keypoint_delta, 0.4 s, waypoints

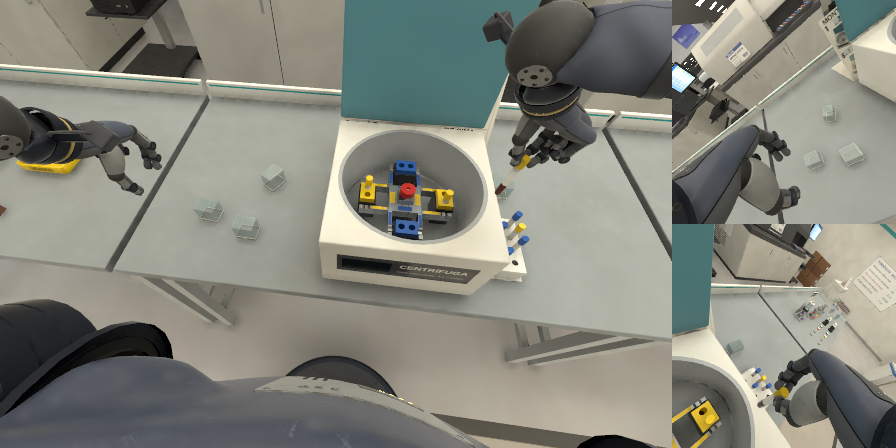R 309 344 340, 0 100 0, 97 0 25, 7, tips 15 37 123, 23 58 125, 6 61 125, -10 43 56, -22 42 51. L -341 387 342, 0 100 1, -6 1 -100, 44, tips 15 -17 124, 24 -76 126, 7 -76 125, -10 -40 66, -21 -39 59. Base. Camera 666, 0 85 53, 100 0 0

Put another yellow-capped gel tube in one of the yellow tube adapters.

R450532557507500500491500502t500510496i500497499m500493497r500499500l500500500 L500500500501501505500501496t500500500i500500500m500501500r500500500l501500500
